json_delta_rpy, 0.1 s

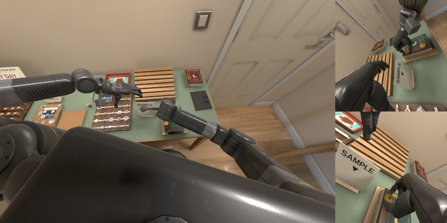R 355 129 78, 1 0 -100, 97 24 1, 10, tips 14 29 124, 15 64 125, 6 45 63, -10 43 56, -22 42 50. L 307 315 164, 0 -1 -100, -72 69 -1, 96, tips 15 23 116, 22 -117 117, 4 -117 119, -13 -118 115, -28 -113 96. Base. Head 17 62. Camera 51 23 669, 45 13 -88, 29 -96 0

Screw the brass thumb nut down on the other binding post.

{"right": {"position": {"x": 0.7, "y": 0.4, "z": 0.2}, "rotation": {"roll": -0.1, "pitch": -0.2, "yaw": 11.6}, "grip": 0.13, "thumb": {"thumb_x": 0.6, "thumb_y": -1.3, "thumb_z": 0.1}, "index": {"index_x": 0.6, "index_y": 2.0, "index_z": 0.3}}}
